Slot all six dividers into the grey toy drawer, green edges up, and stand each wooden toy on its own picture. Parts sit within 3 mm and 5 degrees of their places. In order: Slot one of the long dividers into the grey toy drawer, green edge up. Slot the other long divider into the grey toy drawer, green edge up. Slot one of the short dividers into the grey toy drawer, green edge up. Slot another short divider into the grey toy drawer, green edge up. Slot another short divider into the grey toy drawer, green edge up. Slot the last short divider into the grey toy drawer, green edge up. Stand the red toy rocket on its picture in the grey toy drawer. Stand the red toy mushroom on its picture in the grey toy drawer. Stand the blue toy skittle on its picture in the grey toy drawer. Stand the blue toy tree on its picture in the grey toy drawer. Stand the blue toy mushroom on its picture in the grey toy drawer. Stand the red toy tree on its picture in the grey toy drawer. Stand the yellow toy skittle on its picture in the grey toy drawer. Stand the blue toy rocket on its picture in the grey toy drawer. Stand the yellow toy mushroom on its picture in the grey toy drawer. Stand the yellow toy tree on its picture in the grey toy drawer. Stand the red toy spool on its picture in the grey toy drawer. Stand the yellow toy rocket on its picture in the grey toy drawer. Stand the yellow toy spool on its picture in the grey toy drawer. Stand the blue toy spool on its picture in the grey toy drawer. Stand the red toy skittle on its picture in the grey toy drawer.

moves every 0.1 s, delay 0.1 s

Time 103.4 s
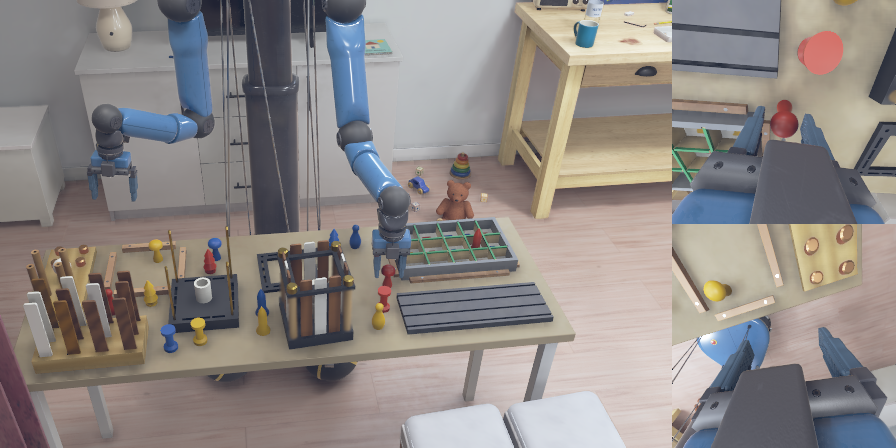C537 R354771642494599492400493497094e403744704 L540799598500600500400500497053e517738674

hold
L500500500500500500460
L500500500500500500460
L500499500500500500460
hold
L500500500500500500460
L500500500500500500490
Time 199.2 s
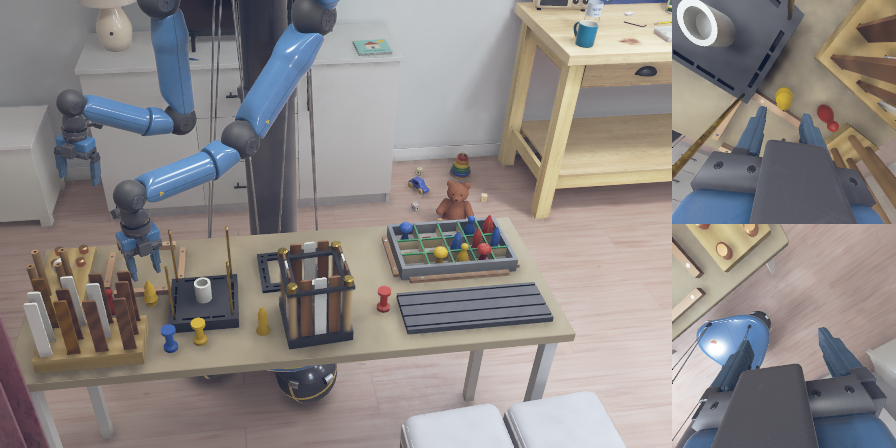C537 R323771664491599494404493527094e389744709 L387785578500600500417500444048e444719633

L500503500
hold
hold
hold
hold
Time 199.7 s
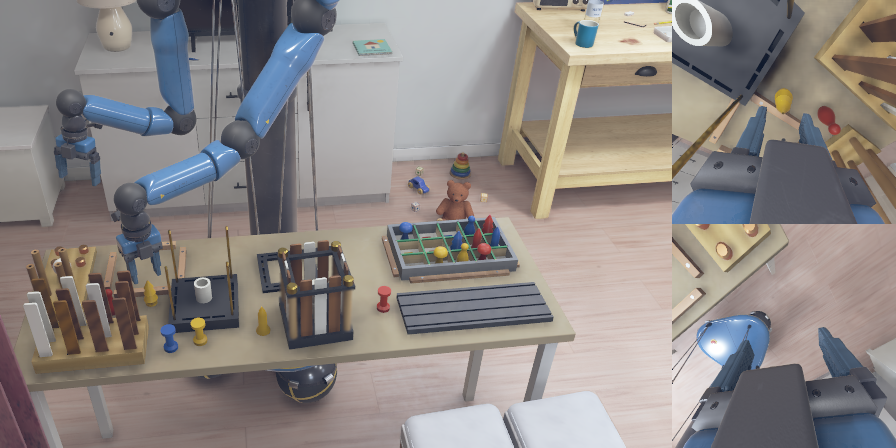C537 R323771664491599494404493527094e389744709 L387786578500600500417500444048e444719633

L500507500
L501515500
L501522500
L500524500
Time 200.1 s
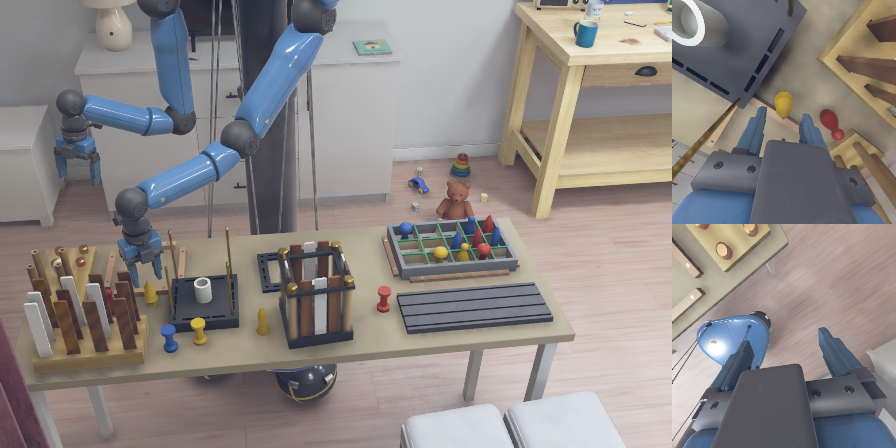C537 R323771664491599494404493527094e389744709 L387791578500600500417500444048e444718633

L500517500
L500508500
L500503500
hold
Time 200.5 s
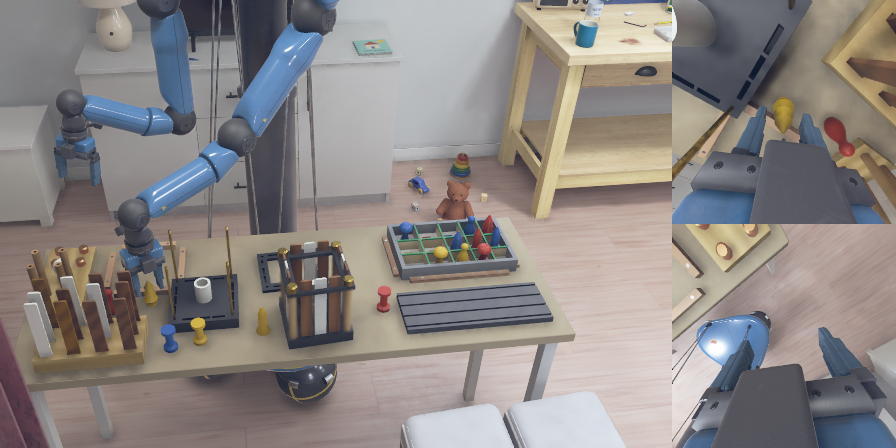C537 R323771664491599494404493527094e389744709 L387797578500600500417500444048e442716632

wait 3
L500500500500500500460
L500500500500500500460
L500499500500500500460
hold
hold
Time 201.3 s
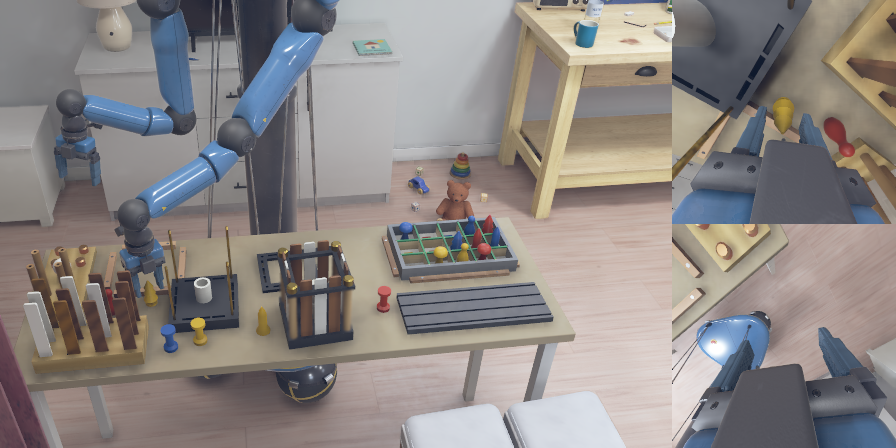C537 R323771664491599494404493527094e389744709 L387797578500600500417500444034e442716632

L500500500500500500466
hold
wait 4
L500499500
L500494500
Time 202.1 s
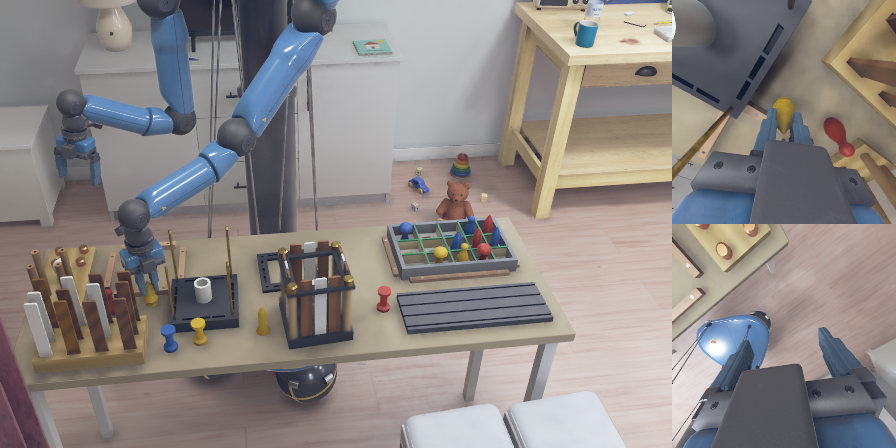C537 R323771664491599494404493527094e389744709 L387797578500600500417500444022e442716631

L500487500
L500475501
L501460501
L503449500
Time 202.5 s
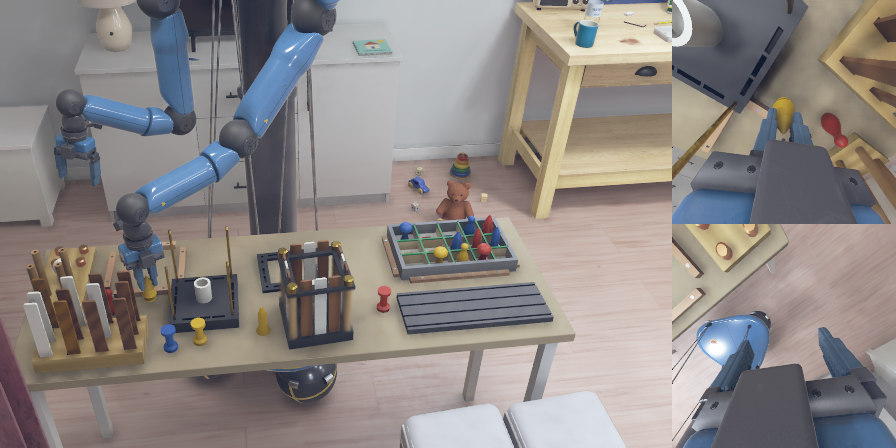C537 R323771664491599494404493527094e389744709 L387789578500600500417500444022e444719634

L508447499
L518451498501499500500
L531458496501498500500
L541466494499497501500
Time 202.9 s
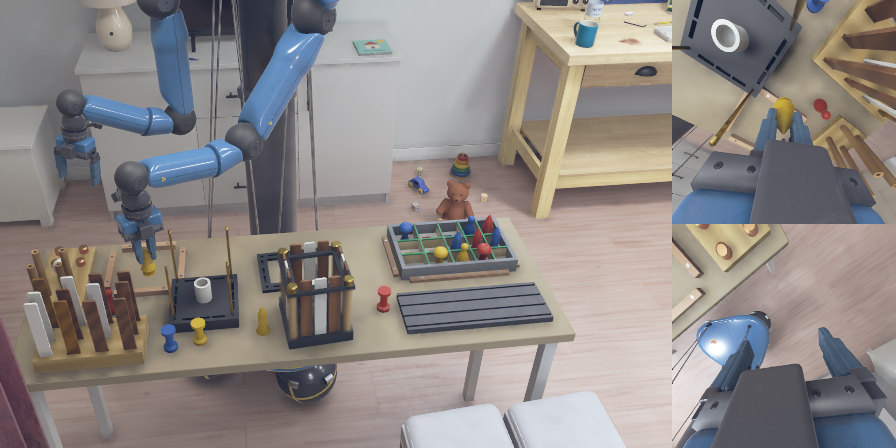C537 R323771664491599494404493527094e389744709 L393767577499600500418499443022e449723634

L546472493495497503500
L549476494491497506500
L549476494488498508500
L549476495487498508500
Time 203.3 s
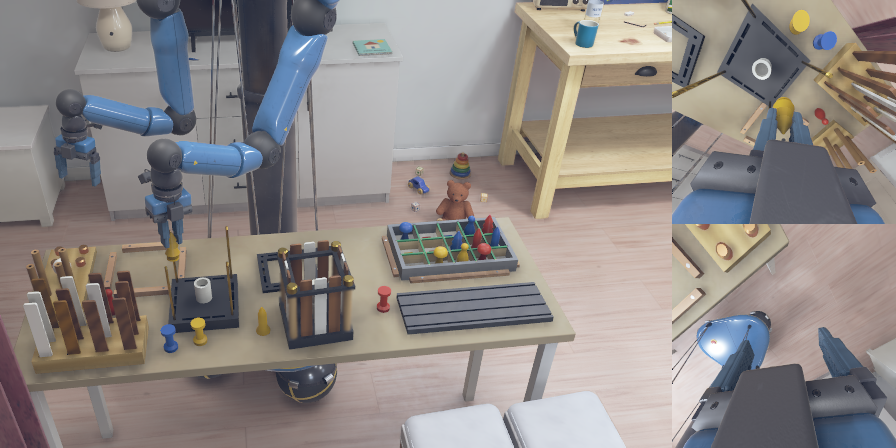C537 R323771664491599494404493527094e389744709 L410756575494599492420490441022e459729638

L549476496487497506500
L550477497488496504500
L551478498489496503500
L552481500490497502500
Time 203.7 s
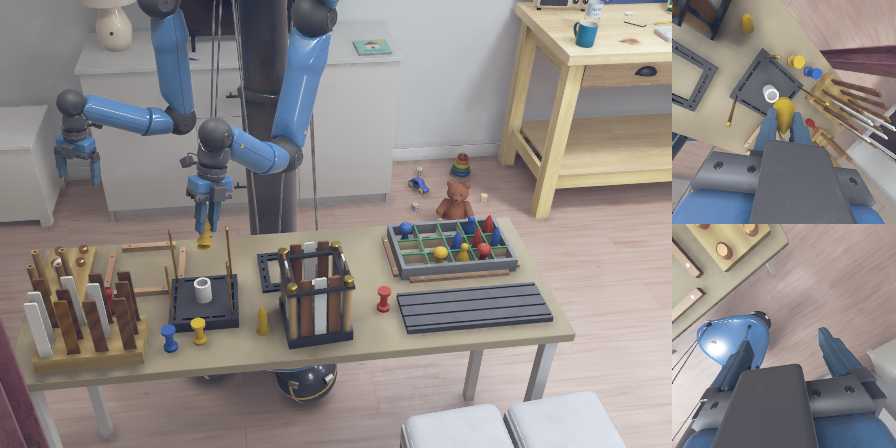C537 R323771664491599494404493527094e389744709 L434744574484594471425469441022e474738648

L554486502491497500500
L556491503493496498500
L556496505495495496500
L557500506497495495500
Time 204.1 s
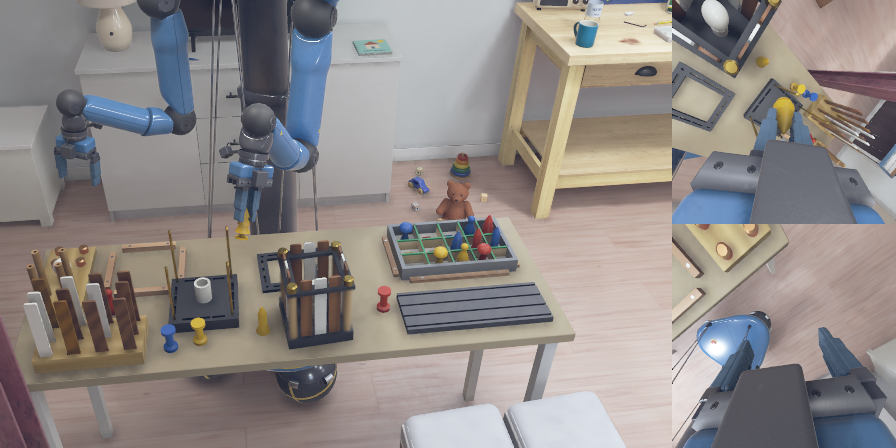C537 R323771664491599494404493527094e389744709 L455739575485590459428462442022e481741654

L557501507497496494500
L557501509498496494500
L557501510499495494500
L557502511499495493500
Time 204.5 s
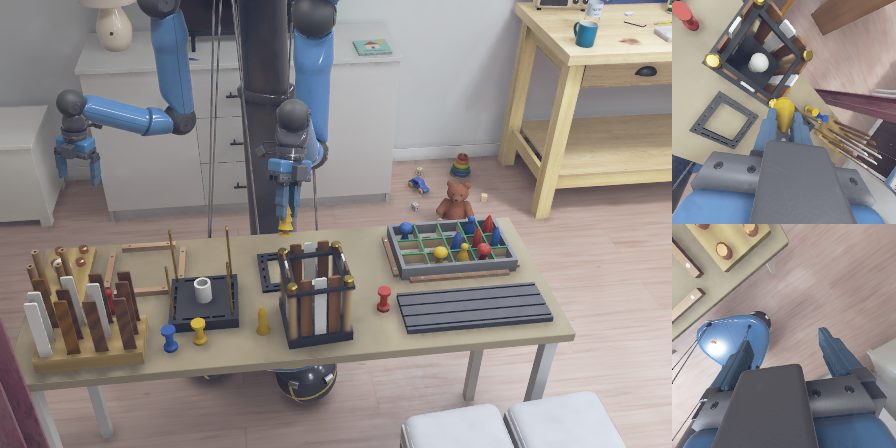C537 R323771664491599494404493527094e389744709 L479739579495589455429465439022e488743661

L557502512500495493500
L557501513501495493500
L557502514502495493500
L557502514502495493500
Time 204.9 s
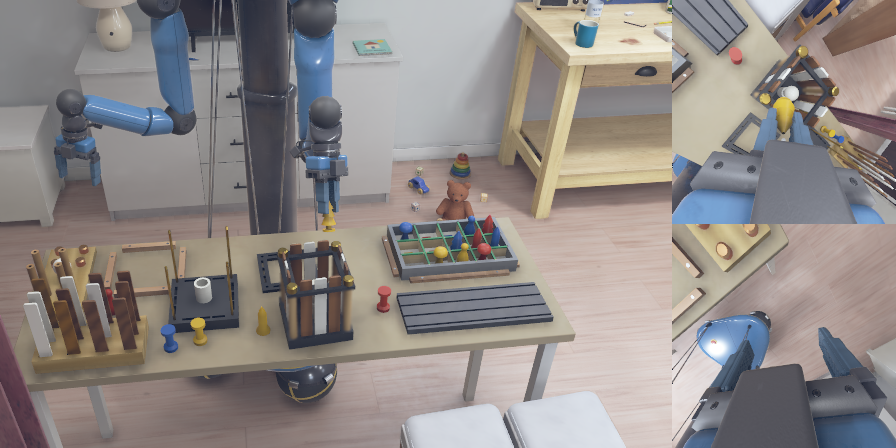C537 R323771664491599494404493527094e389744709 L504739584506589455430472435022e491744666

L557501514502495493500
L557501515503495493500
L557501516503495493500
L556501517504495494500
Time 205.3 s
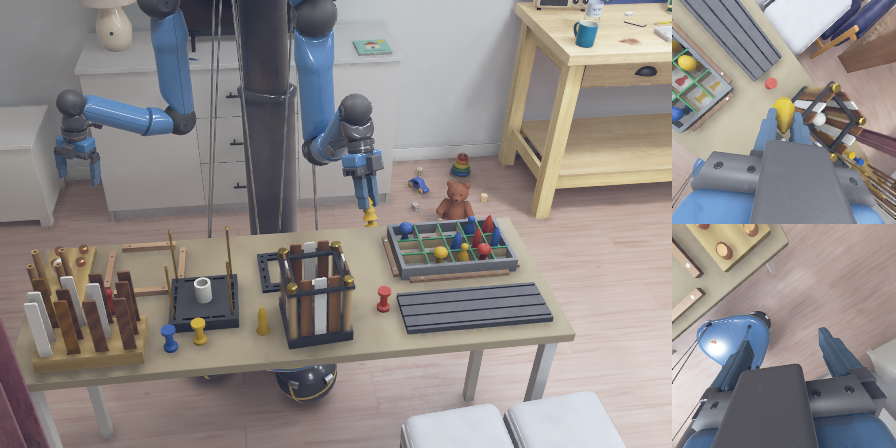C537 R323771664491599494404493527094e389744709 L528740591517589459432480429022e494744667

L556502517505495495500
L556502517505495495500
L556504517505495496500
L555507518506496498500
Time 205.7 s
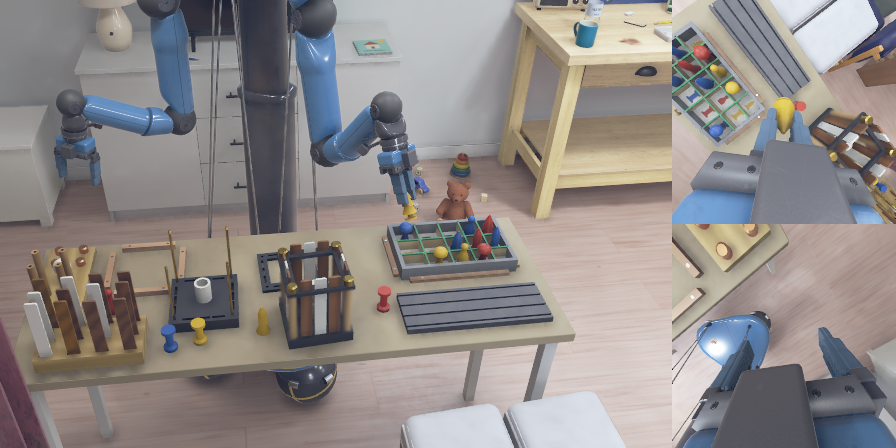C537 R323771664491599494404493527094e389744709 L554740600527590467437491423022e502742663

L554510518507496500500
L552514518508496503500
L551517517509496505500
L551519517509497506500
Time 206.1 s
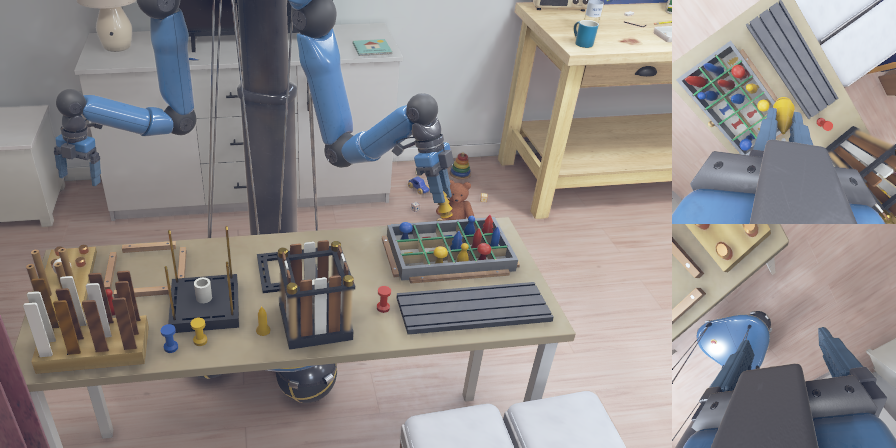C537 R323771664491599494404493527094e389744709 L577746608526594478441498419022e514739659

L550520517509497508500
L549520517509497510500
L548519517509497512500
L548520516508497512500
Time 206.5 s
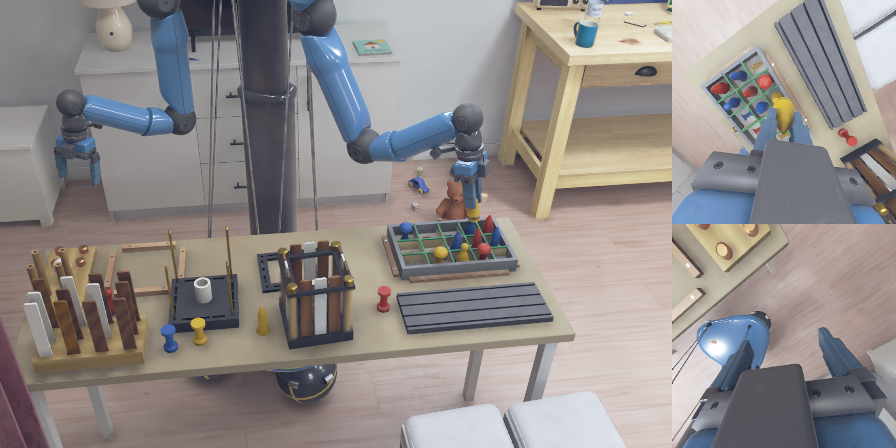C537 R323771664491599494404493527094e389744709 L595753614515598490445501417022e526734656

L548522515506497510500
L541526512504498506500
L530532508502498502500
L519537505
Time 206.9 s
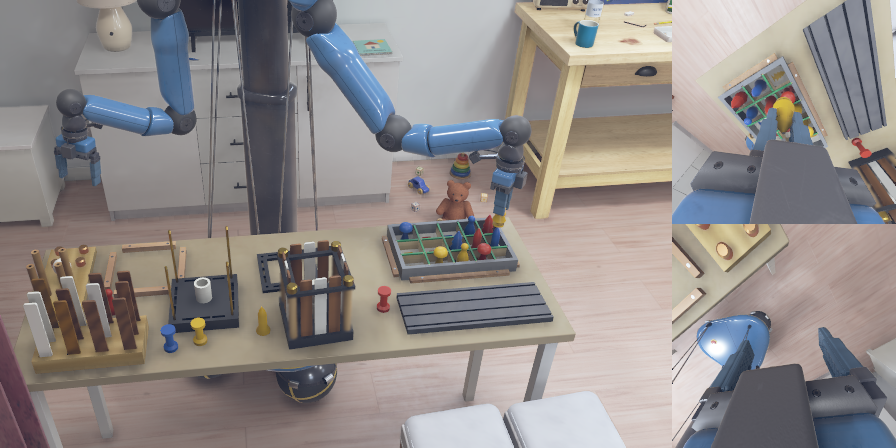C537 R323771664491599494404493527094e389744709 L615763621500600500448500415022e544722653

L509539503
L503534501
L501526500
L501517500
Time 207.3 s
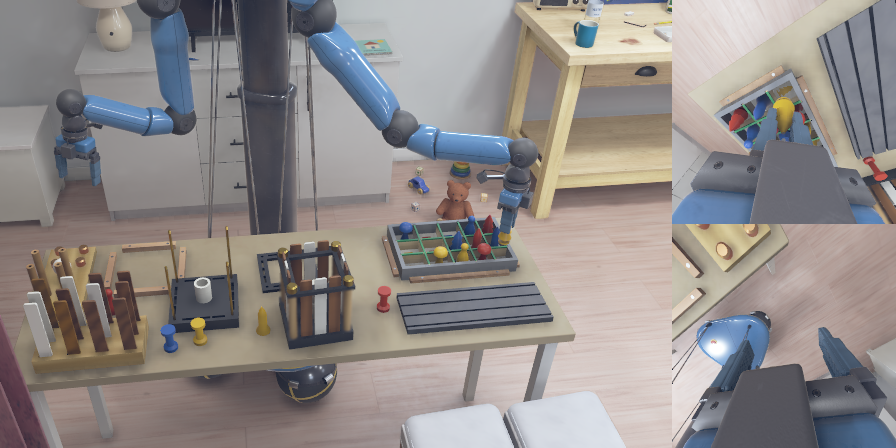C537 R323771664491599494404493527094e389744709 L620780622500600501449500414022e546720653

L500508501
L500503501
hold
hold
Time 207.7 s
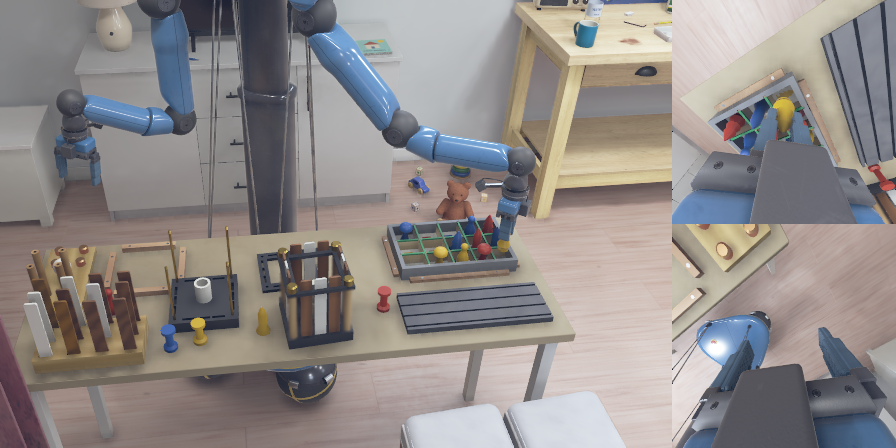C537 R323771664491599494404493527094e389744709 L620784622500600501449501414022e546720653

hold
L499504499
L499510499
L499517500
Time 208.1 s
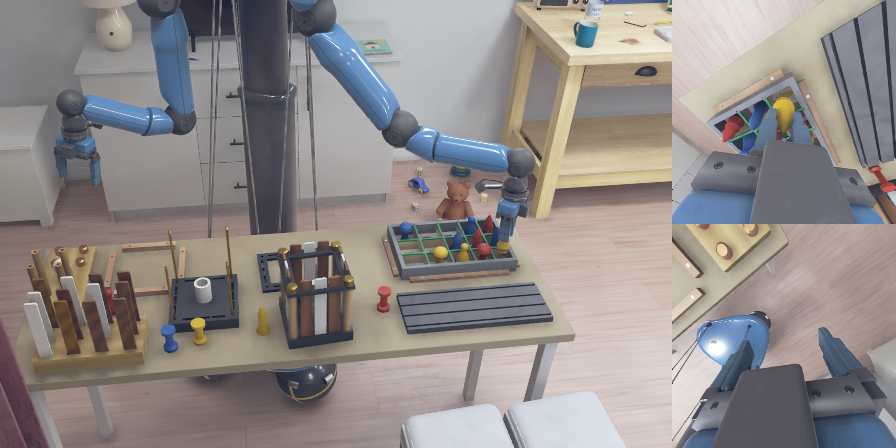C537 R323771664491599494404493527094e389744709 L620786622500600501449501414022e546720653

L500521500
L500520500
L500515500
L499509500
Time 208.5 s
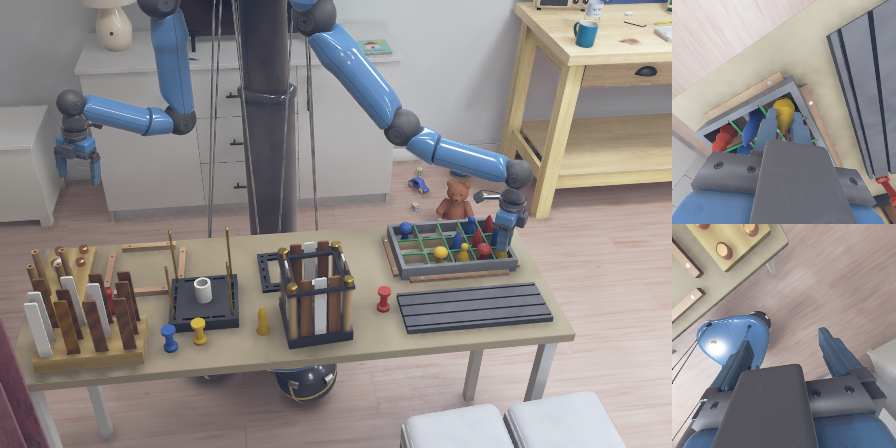C537 R323771664491599494404493527094e389744709 L620794622500600501449501414022e548718652

L500504500
hold
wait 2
L500500501500500500513
hold
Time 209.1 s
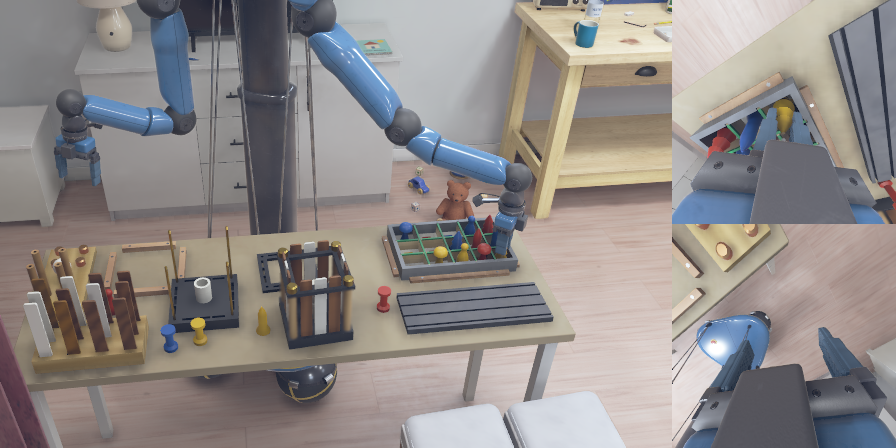C537 R323771664491599494404493527094e389744709 L620795622500600500449500414022e548718652

hold
hold
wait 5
L500499500
L500495500
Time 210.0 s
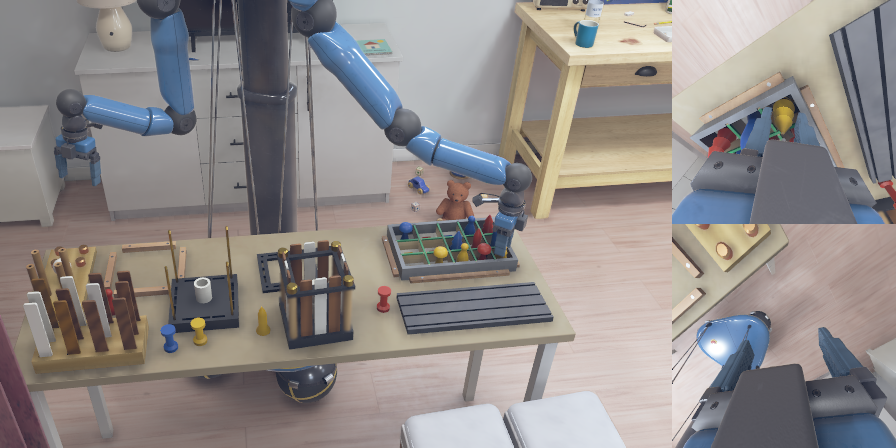C537 R323771664491599494404493527094e389744709 L620795622500600500449501414035e548718652

L500489500
L500480500
L499472500
L499472500
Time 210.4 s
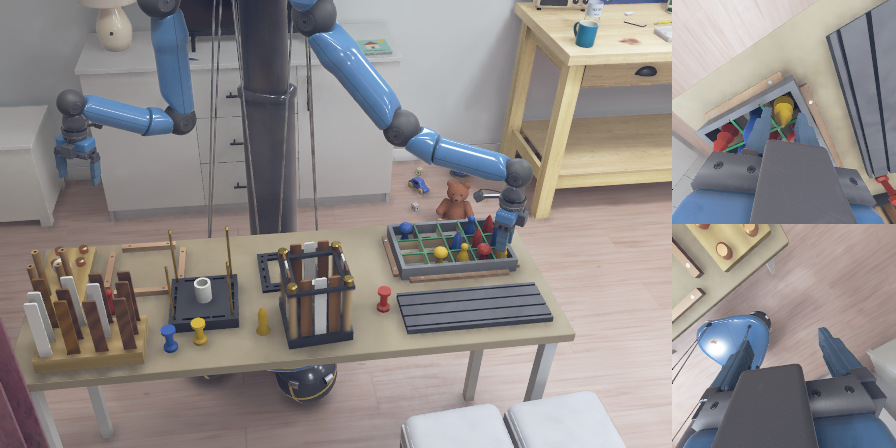C537 R323771664491599494404493527094e389744709 L620791622500600500449501414035e547720653

L500479500
L500488500
L500495500
L500498500
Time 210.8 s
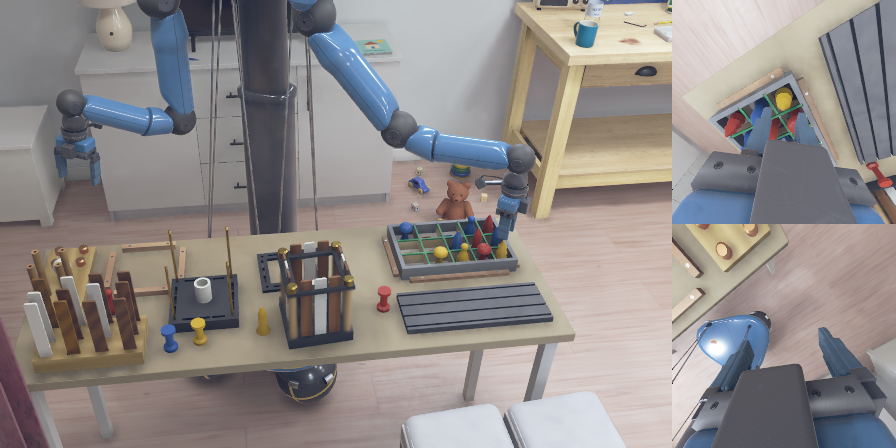C537 R323771664491599494404493527094e389744709 L619781622500600500449501414035e546720653

hold
hold
B501499500
B504492500
B509479500
